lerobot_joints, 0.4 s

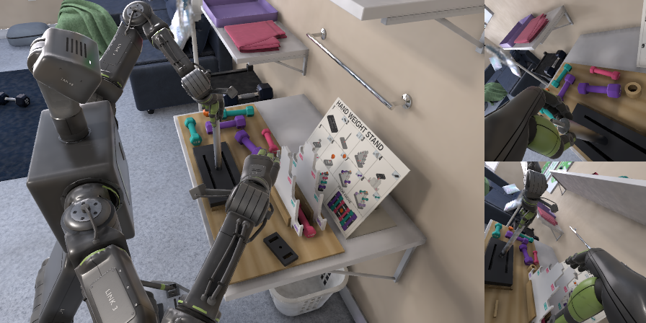R joints 88 78 -69 125 118 -43 -19, 401 -161 357, 23 41 -88, 41 78 47, 96, tips 15 -12 123, 21 106 124, 4 106 125, -13 107 122, -28 104 102. L joints 135 42 -128 128 86 -93 133, 400 246 265, 0 -1 -100, -52 -85 0, 18, tips 14 -30 124, 23 -62 125, 6 -63 125, -10 -43 56, -22 -42 51. Torso joints 456. Base. Camera 196 -733 953, 22 72 -66, 96 -29 -1
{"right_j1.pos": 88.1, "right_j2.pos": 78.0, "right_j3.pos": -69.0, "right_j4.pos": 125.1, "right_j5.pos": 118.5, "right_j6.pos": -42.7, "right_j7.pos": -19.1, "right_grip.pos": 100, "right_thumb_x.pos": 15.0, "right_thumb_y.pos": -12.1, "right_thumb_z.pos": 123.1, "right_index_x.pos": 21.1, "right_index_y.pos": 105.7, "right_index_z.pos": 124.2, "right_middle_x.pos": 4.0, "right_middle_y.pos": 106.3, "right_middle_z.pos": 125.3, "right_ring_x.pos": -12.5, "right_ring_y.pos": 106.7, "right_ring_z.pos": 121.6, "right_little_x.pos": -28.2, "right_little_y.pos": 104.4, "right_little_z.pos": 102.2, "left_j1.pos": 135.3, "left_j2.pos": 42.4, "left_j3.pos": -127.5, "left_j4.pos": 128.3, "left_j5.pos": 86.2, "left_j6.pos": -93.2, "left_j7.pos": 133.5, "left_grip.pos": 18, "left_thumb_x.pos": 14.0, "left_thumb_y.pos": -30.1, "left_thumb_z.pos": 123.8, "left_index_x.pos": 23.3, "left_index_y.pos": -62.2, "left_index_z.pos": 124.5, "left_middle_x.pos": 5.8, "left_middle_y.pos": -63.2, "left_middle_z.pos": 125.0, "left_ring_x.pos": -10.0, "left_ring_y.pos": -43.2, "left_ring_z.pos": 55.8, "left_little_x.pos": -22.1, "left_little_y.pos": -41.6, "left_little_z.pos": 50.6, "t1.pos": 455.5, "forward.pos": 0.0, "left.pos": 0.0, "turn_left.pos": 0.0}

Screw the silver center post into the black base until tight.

{"right_j1.pos": 88.2, "right_j2.pos": 77.9, "right_j3.pos": -69.0, "right_j4.pos": 124.9, "right_j5.pos": 118.5, "right_j6.pos": -42.9, "right_j7.pos": -19.0, "right_grip.pos": 100, "right_thumb_x.pos": 14.9, "right_thumb_y.pos": -12.0, "right_thumb_z.pos": 123.1, "right_index_x.pos": 21.1, "right_index_y.pos": 105.6, "right_index_z.pos": 124.3, "right_middle_x.pos": 3.9, "right_middle_y.pos": 106.3, "right_middle_z.pos": 125.3, "right_ring_x.pos": -12.6, "right_ring_y.pos": 106.7, "right_ring_z.pos": 121.6, "right_little_x.pos": -28.2, "right_little_y.pos": 104.3, "right_little_z.pos": 102.2, "left_j1.pos": 133.7, "left_j2.pos": 65.0, "left_j3.pos": -122.1, "left_j4.pos": 136.3, "left_j5.pos": 71.2, "left_j6.pos": -77.1, "left_j7.pos": 83.7, "left_grip.pos": 4, "left_thumb_x.pos": 14.7, "left_thumb_y.pos": -45.1, "left_thumb_z.pos": 119.4, "left_index_x.pos": 21.8, "left_index_y.pos": -55.7, "left_index_z.pos": 122.6, "left_middle_x.pos": 6.4, "left_middle_y.pos": -58.7, "left_middle_z.pos": 123.4, "left_ring_x.pos": -10.3, "left_ring_y.pos": -42.5, "left_ring_z.pos": 56.1, "left_little_x.pos": -21.8, "left_little_y.pos": -41.6, "left_little_z.pos": 50.5, "t1.pos": 454.1, "forward.pos": 0.0, "left.pos": 0.0, "turn_left.pos": 0.0}
